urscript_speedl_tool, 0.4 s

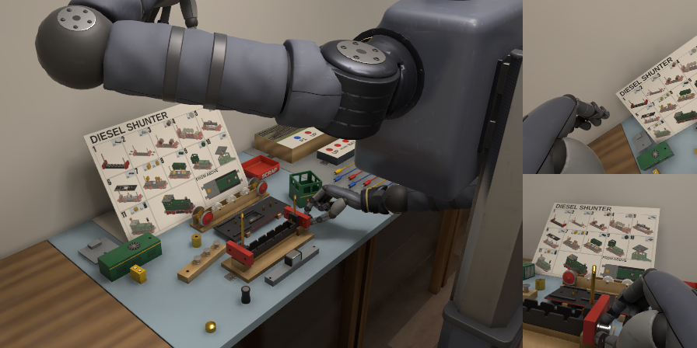R 127 716 1087, -73 66 -15, -59 -50 63, 1, tips 15 35 124, 16 58 126, 7 44 68, -10 41 60, -22 40 55. L -156 243 936, 0 100 0, 75 0 -66, 96, tips 15 12 123, 21 -106 124, 4 -105 125, -13 -106 122, -28 -104 102. Base. Camera 774, 0 48 88, 100 0 0

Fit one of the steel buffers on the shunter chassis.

speedl(in_tool([0.000, 0.000, 0.000, 0.00, 0.00, 0.00]), a=5) # right
rq_move(255) # right
set_thumb([0.000, 0.000, 0.000]) # right
set_index([0.000, 0.000, 0.000]) # right
set_middle([0.000, 0.000, 0.000]) # right
set_ring([0.000, 0.000, 0.000]) # right
set_little([0.000, 0.000, 0.000]) # right
speedl(in_tool([0.000, 0.000, 0.000, 0.00, 0.00, 0.00]), a=5) # left
rq_move(65) # left
set_thumb([0.000, 0.000, 0.000]) # left
set_index([-0.013, 0.000, 0.000]) # left
set_middle([0.006, 0.139, -0.117]) # left
set_ring([0.006, 0.162, -0.133]) # left
set_little([0.018, 0.165, -0.086]) # left
set_base([0.000, 0.000, 0.000])
